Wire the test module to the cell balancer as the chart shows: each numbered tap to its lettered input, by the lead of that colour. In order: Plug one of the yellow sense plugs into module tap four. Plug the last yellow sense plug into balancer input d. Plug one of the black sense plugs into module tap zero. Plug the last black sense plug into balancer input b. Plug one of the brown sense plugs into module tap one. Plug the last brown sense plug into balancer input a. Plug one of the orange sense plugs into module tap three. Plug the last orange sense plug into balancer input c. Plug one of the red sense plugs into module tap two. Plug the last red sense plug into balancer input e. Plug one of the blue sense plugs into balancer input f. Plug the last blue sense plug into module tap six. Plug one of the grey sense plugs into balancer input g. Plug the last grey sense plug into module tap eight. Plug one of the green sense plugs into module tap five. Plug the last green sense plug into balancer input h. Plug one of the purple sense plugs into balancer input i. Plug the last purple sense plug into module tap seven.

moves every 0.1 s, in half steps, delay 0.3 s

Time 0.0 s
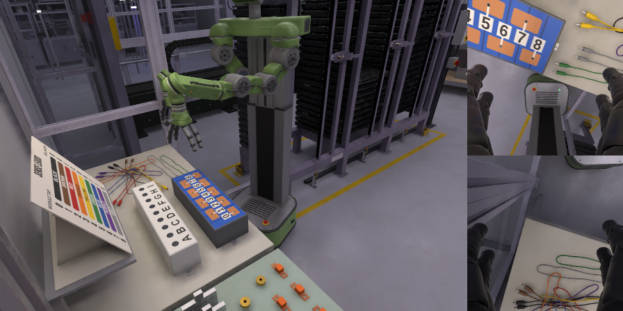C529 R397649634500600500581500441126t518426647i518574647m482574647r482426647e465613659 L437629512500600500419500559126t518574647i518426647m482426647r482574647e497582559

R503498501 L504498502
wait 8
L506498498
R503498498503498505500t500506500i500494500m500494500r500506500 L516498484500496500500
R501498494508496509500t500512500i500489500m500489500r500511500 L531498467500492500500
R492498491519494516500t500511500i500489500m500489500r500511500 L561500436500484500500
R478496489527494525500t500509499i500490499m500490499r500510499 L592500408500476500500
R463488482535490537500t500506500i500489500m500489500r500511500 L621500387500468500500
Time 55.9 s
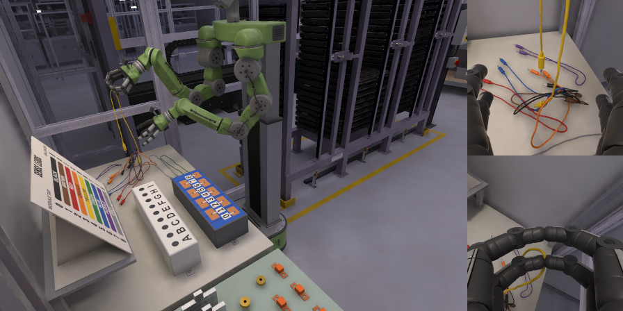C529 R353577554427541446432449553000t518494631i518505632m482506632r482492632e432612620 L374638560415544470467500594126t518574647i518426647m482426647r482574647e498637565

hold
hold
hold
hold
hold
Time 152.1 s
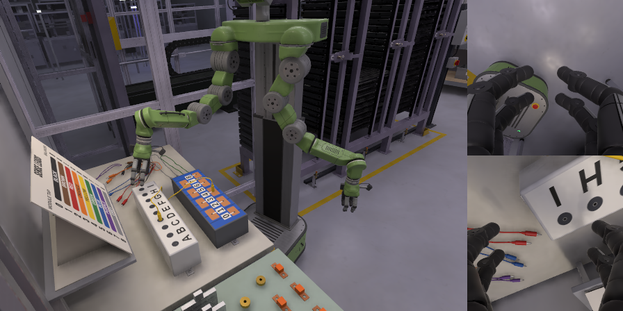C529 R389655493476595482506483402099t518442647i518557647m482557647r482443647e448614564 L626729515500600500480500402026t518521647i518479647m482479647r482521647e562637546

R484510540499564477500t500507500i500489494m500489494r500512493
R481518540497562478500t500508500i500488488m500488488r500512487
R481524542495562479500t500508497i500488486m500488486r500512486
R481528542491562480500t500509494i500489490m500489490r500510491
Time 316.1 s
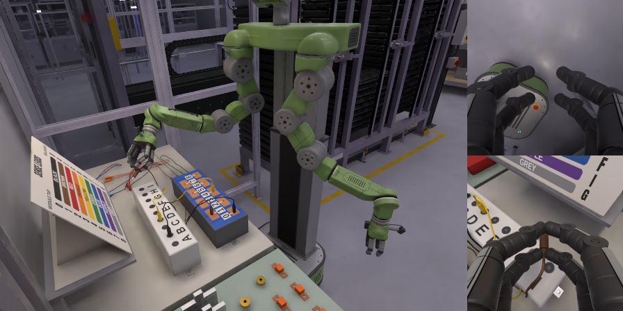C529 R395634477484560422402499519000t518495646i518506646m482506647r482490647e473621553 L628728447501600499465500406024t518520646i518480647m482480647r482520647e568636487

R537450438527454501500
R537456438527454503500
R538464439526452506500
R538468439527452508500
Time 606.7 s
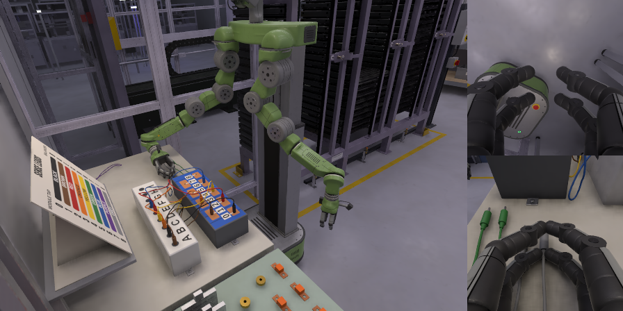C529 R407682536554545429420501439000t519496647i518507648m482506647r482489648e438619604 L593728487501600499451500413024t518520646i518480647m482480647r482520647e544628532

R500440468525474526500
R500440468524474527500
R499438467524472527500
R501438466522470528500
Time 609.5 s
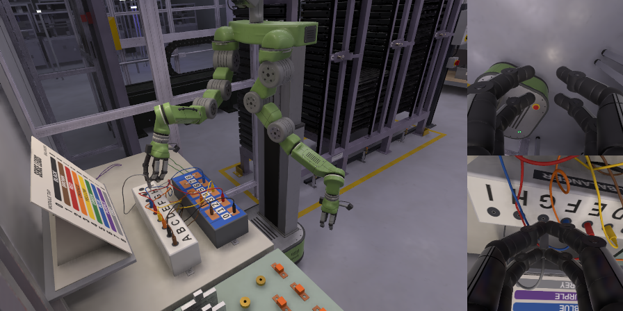C529 R412645469471591472571501430000t519496647i518507648m482506647r482489648e458606556 L593728487500600499451500413024t518520646i518480647m482480647r482520647e543628532

hold
hold
R501498504
hold
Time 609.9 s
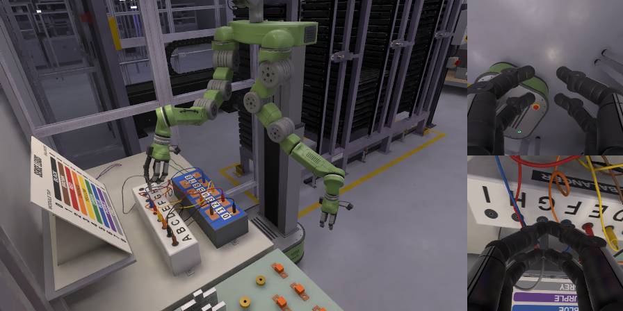C529 R412646468470591471571501429000t519496647i518507648m482506647r482489648e458607556 L593728487500600499451500413024t518520646i518480647m482480647r482520647e544628532

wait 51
R499508506
R498520504497500499500
R494526502
R489522495
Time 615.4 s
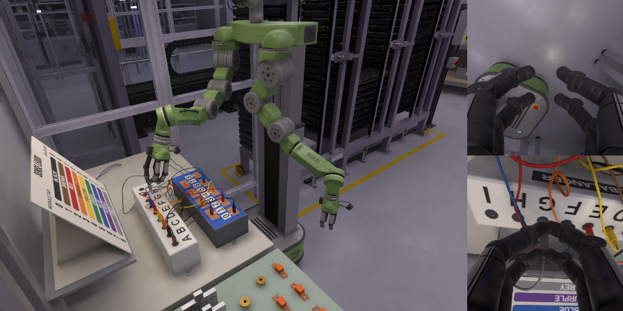C529 R412646469470591471571501429000t519496647i518507648m482506647r482489648e458607557 L593728487500600499451500413024t518520646i518480647m482480647r482520647e544628532

R485518493
R485510493
R491506497
R496502498
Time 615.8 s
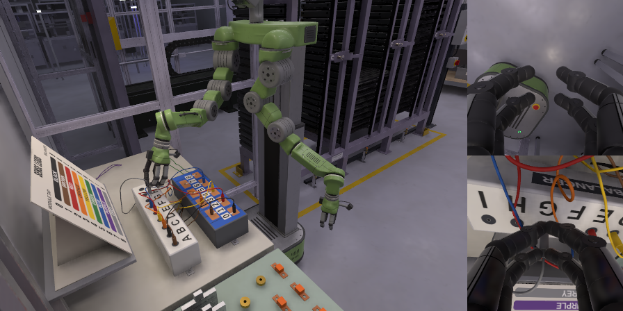C529 R410651468470591470571500429000t519496647i518507648m482506647r482489648e458609557 L593728487500600499451500413024t518520646i518480647m482480647r482520647e544628532

R498508501
R499510503
R501510504
R501510502
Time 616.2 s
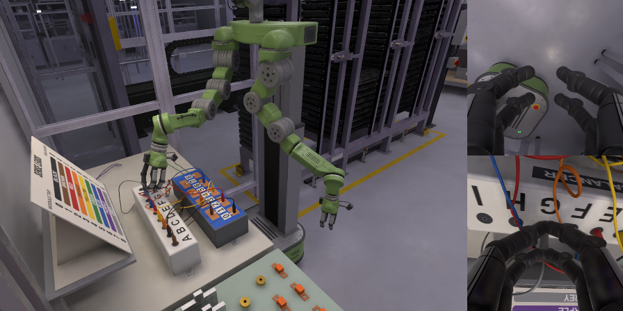C529 R408653467470591470571500429000t519496647i518507648m482506647r482489648e457607556 L593728487500600499451500413024t518520646i518480647m482480647r482520647e544628532

hold
hold
hold
hold
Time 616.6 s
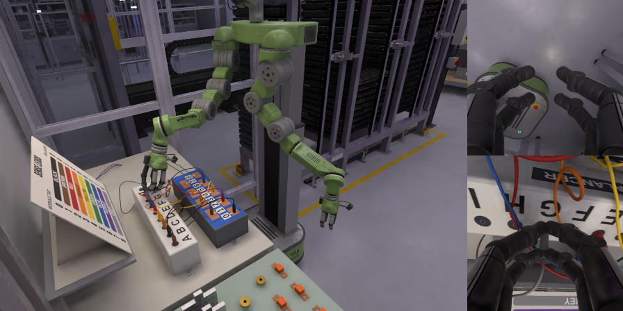C529 R408654466470590470571499429000t519496647i518507648m482506647r482489647e457608556 L594728487500600499451500413024t518520646i518480647m482480647r482520647e544628532

R501512504
R501518504t500516492i500476488m500480490r500523489
R502524506t500518491i500473485m500477488r500526487
R501524504t500518490m500477487r500527486
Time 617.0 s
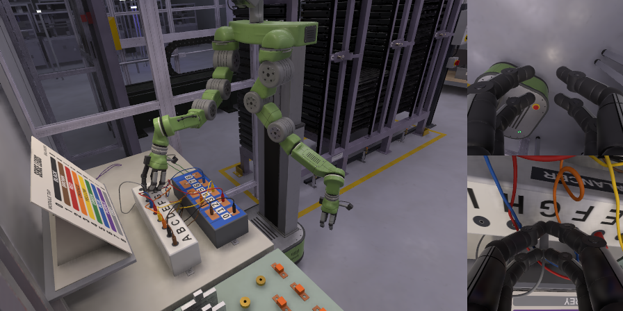C529 R408655466470590469571499429000t519496647i518507648m482506647r482489647e457608556 L593728487500600499451500413024t518520646i518480647m482480647r482520647e544628532

R502532506
R502536506
R502534506
Rt500517491m500477488r500525488
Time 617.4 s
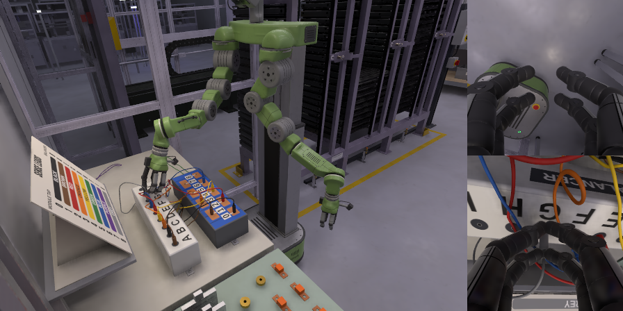C529 R408656466469590468571499429000t519497647i518506648m482506646r482490647e457609556 L594728487500600499451500413024t518520646i518480647m482480647r482520647e544628532

Rt500517490m500476487r500526487
hold
hold
hold
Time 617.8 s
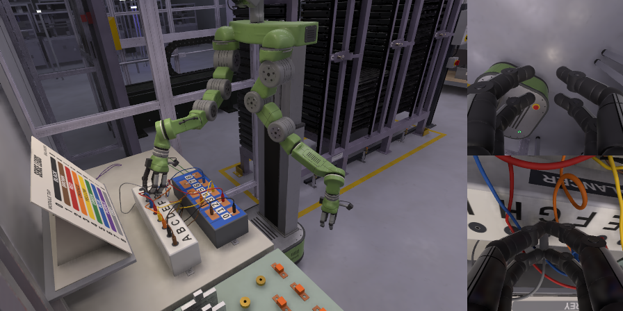C529 R408658466469589468571499429000t519497647i518507648m482506646r482490647e457609557 L594728487500600499451500413024t518520646i518480647m482480647r482520647e544628532

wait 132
R499520506t500517491m500477488
R499512506t500510494i500481489m500484492r500519491
R499506503t500497498i500497496m500498498r500505497
R499500506t500497499i500500498m500500499r500503499
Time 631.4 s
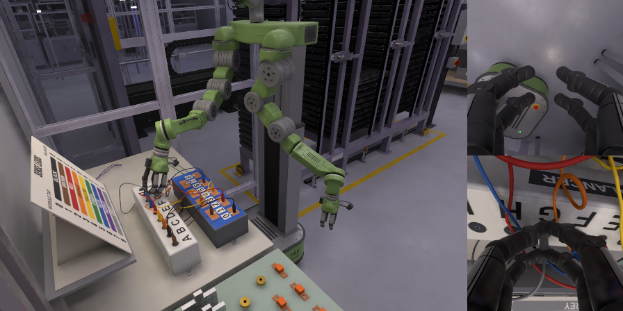C529 R408658466469589468571499429000t519497647i518507648m482506646r482490647e457609557 L594728487500600499451500413024t518520646i518480647m482480647r482520647e544628532

R501496512504502495500t500492500i500507500m500507501r500497500
R505492521505504489500t500489500i500511500m500512500r500492500
R505488535510508479500t500491500i500510500m500511500r500490500
R504486551514514471500t500495500m500506500r500494500
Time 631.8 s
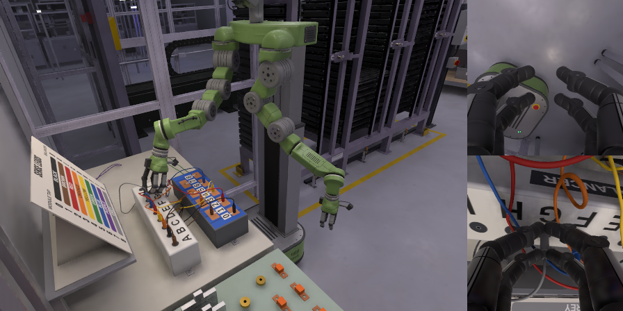C529 R408657466470590470570500429000t519493646i518507646m482509646r482490646e457609556 L593728487501600499451500413024t518520646i518480647m482480647r482520647e543628532

R502486562517518461500m500501500
R501486568518520456500
R496488568516522453500m500498500r500501500
R495492567515522451500m500499500
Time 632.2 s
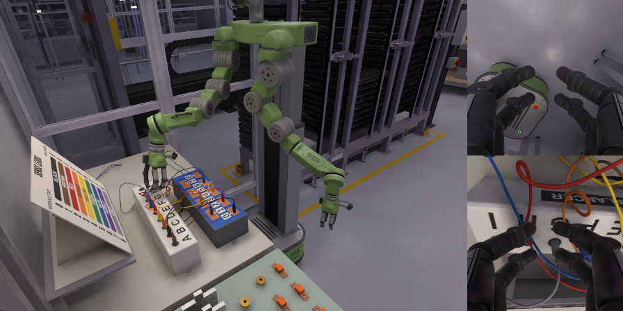C529 R409656474483596478564494424019t519483646i518517646m482519647r482482646e454606557 L594728487500600499451500413024t518520646i518480647m482480647r482520647e543628533

R496500561513520455500
R500504553508516463500
R508512540506510477500
R514512524
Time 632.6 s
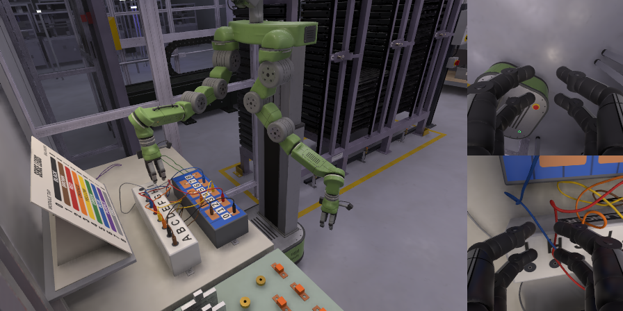C529 R409654488513599489549484414019t519482646i518518646m482518646r482482646e445599559 L593728487500600499451500413024t518520646i518480647m482480647r482520647e544628532

R514508513
R506502505
hold
hold
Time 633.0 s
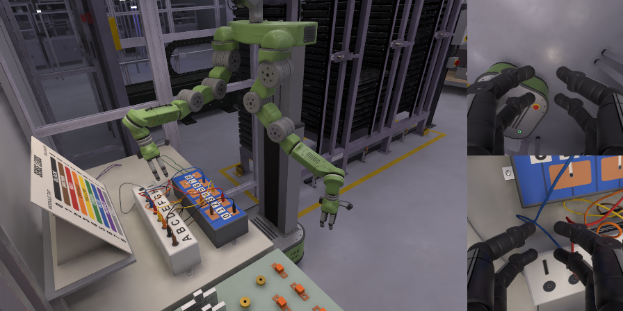C529 R412657494525596491541481411019t519482646i518518646m482518646r482483646e441598563 L593728487500600499451500413024t518520646i518480647m482480647r482520647e544628532

hold
hold
R502498503 B501497502
B506488506
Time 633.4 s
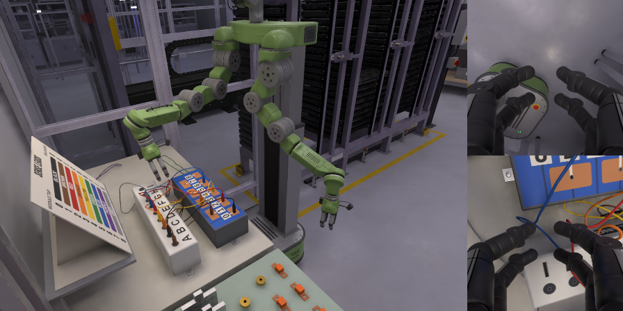C529 R412657494525596491541481411019t519482646i518518646m482518646r482483646e441598563 L593728487501600499451500413024t518520646i518480647m482480647r482520647e544628532

B512475513
B518462519
B523453524
B527447527
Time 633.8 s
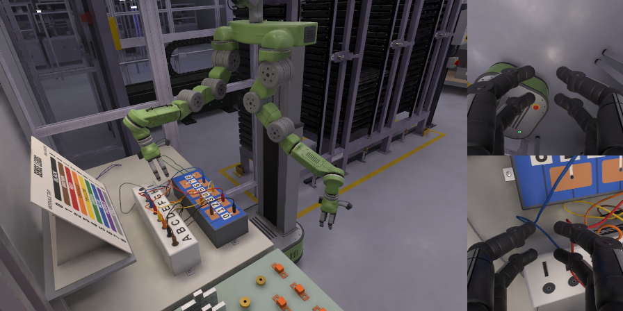C529 R411656494525596492542481411019t519482646i518518646m482518646r482483646e440598563 L593729489500600500452500412024t518520646i518480647m482480647r482520647e542628534

B528444529
B527445528
B525450526
B520459521
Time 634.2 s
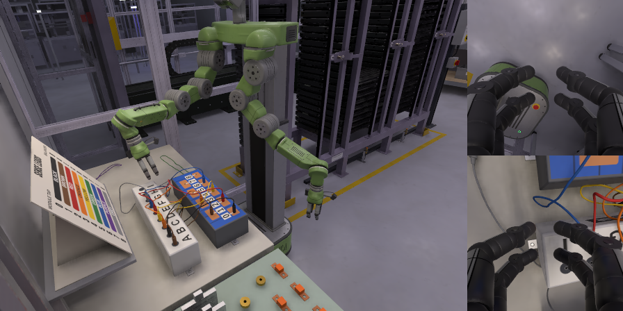C529 R395657499526596493549481415019t519482646i518518646m482518646r482483646e419598569 L577728508501600499459500409024t518520646i518480647m482480647r482520647e523628549

B515470516
B509482509
hold
hold
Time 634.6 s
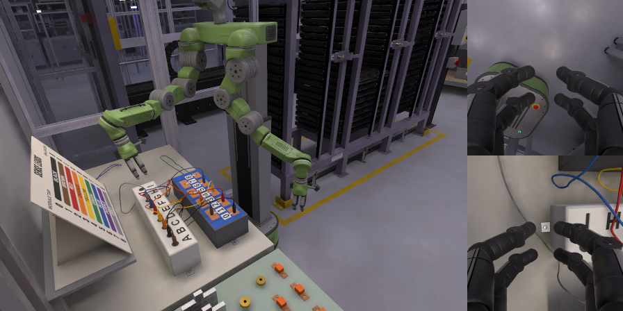C529 R384657501527596495554480418019t519482646i518518646m482518646r482483646e404598572 L565728521501600499465500406024t518520646i518480647m482480647r482520647e509628558

hold
hold
hold
hold
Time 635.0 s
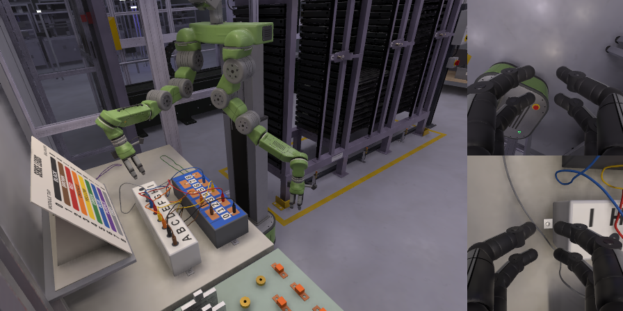C529 R384657500526596495555481418019t519482646i518518646m482518646r482483646e402598572 L565728522500600499466500406024t518520646i518480647m482480647r482520647e508628559

hold
hold
hold
R512498511
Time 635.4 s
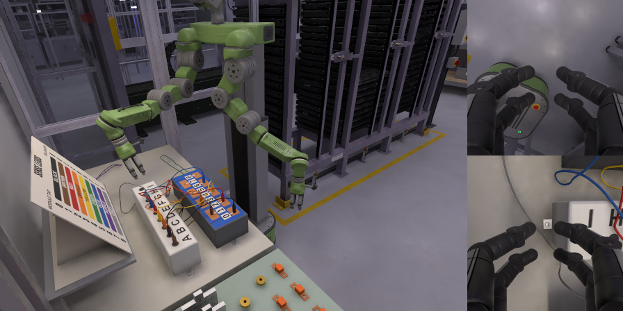C529 R384657500527596495555481418019t519482646i518518646m482518646r482483646e402598572 L564728522501600499466500406024t518520646i518480647m482480647r482520647e508628559

R525498522
R544500543504504495500
R561502560511510488500
R570512573519520475500
